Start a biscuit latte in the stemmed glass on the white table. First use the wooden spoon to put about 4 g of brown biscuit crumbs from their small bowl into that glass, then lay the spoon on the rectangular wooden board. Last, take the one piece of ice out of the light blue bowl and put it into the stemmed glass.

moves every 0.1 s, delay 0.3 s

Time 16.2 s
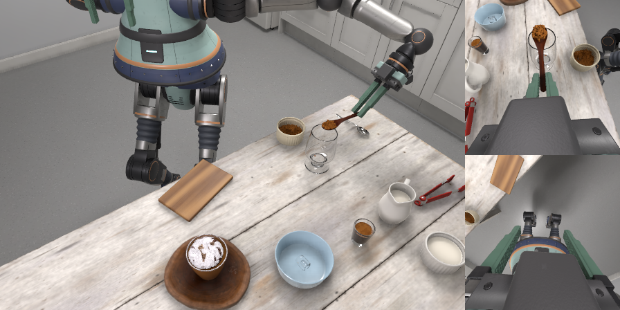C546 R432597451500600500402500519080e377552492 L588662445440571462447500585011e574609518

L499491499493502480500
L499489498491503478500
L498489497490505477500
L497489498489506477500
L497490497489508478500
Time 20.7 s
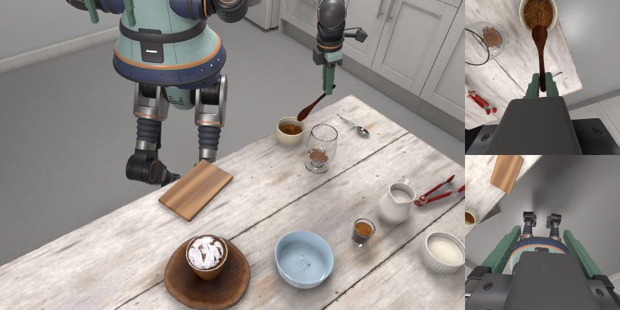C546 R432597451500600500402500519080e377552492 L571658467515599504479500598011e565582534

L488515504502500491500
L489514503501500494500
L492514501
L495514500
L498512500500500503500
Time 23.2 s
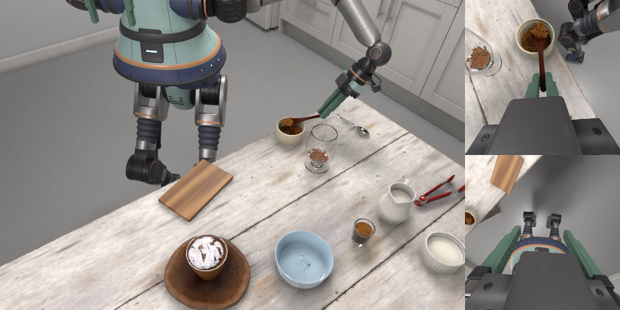C546 R432597451500600500402500519080e377552492 L571683470442580488479500598010e571602530

L505481493499497502500
L506472490500496500500
L508468489500495500500
L509467487500494500500
L511469483500493500500
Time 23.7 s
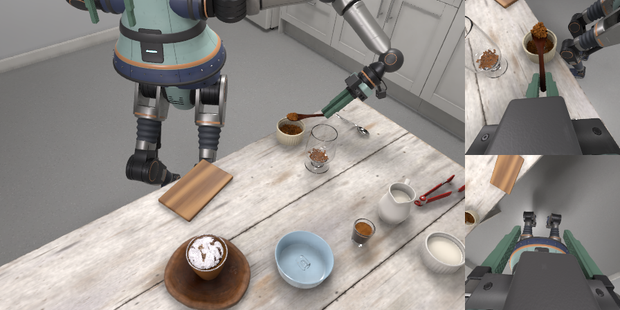C546 R432597451500600500402500519080e377552492 L574680469430570483477501597010e573606526

L515475476500491500500
L517485470500488500500
L518493467501487500500
L517499470501488499500
L513502477500491499500
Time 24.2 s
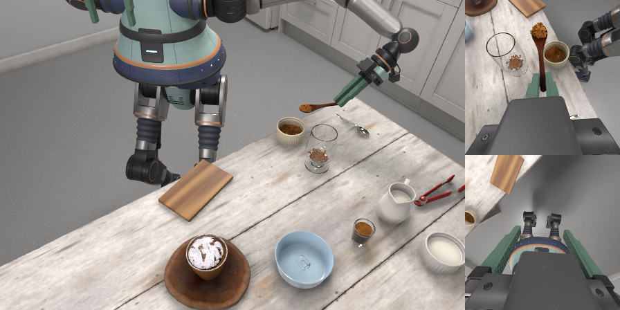C546 R432597451500600500402500519080e377552492 L580664460433570474465501594010e573604526

L508501485499494500500
L504500493
L501500498500499500500
hold
hold
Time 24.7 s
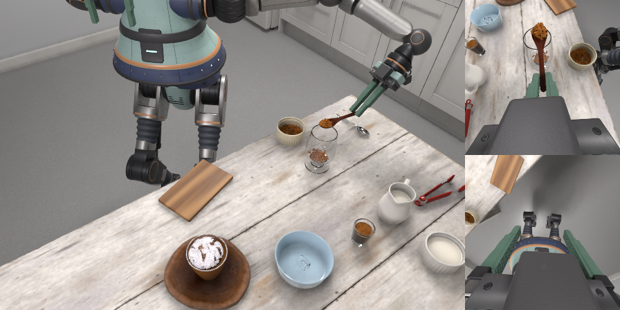C546 R432597451500600500402500519080e377552492 L587662447440570463448500585010e574606517

hold
hold
L500499500499500497500
L500497499498500493500
L501493498497500488500
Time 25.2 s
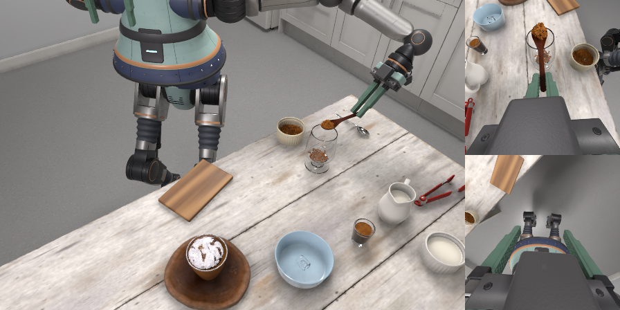C546 R432597451500600500402500519080e377552492 L588662446440571462447500585010e574606517

L501491498496500483500
L500490498494502479500
L499488497492503477500
L499488496490505476500
L498489497489506477500
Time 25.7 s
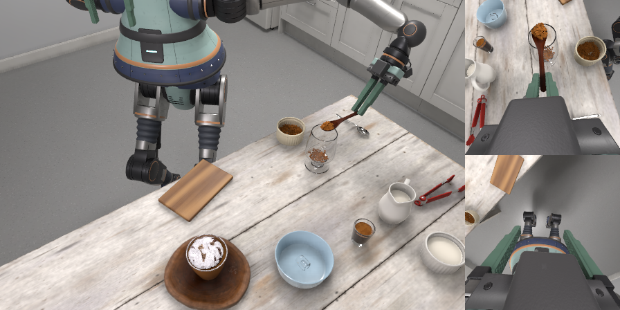C546 R432597451500600500402500519080e377552492 L588660445453578459448512585010e573603525

L497490497488508478500
L496490497489509478500e489491524
L496491497489510478500e490493520
L495492497489511478500
L495492497488512479500
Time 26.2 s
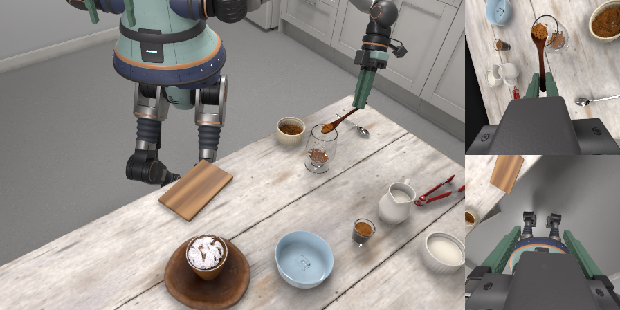C546 R432597451500600500402500519080e377552492 L587654444484584448470546583010e568597539

L495493497488513480500
L494493497489514481500
L494493497490514481500
L494494497492513483500
L495495497493512486500
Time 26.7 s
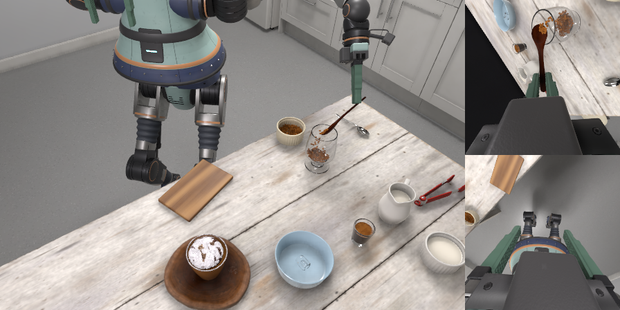C546 R432597451500600500402500519080e377552492 L585649442504573432510567573010e562596550

L497497498495509491500
L498497499497505495500
L499495500501499500500
L501491502504494504500
L502486503507491508500
